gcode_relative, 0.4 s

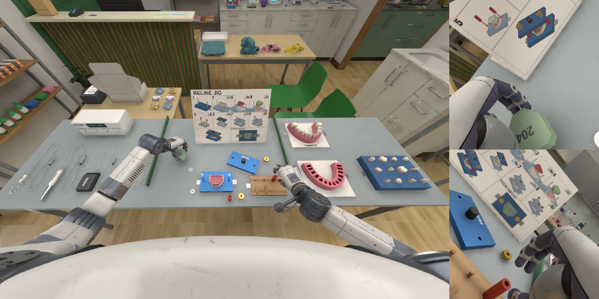R 421 -244 92, 42 -4 -91, 88 27 40, 28, tips 15 25 124, 24 68 125, 6 68 125, -10 40 66, -21 39 60. L 569 230 56, 0 0 -100, -92 40 0, 52, tips 15 -11 124, 24 -78 125, 6 -78 125, -9 -40 58, -21 -40 53. Base. Head 0 54. Camera 123 0 713, 58 0 -81, 0 -100 0

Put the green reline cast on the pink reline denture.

T1 G91 G1 X0.0 Y0.0 Z0.0 A0.0 B0.0 C0.0 S27.5
T2 G91 G1 X-23.5 Y-30.2 Z17.9 A-0.2 B0.2 C-24.8 S37.5
T2 M100 (middle) 0.4 1.0 -0.5
T2 M100 (ring) -0.5 -2.6 -1.9
T2 M100 (little) -0.4 -1.0 -1.8
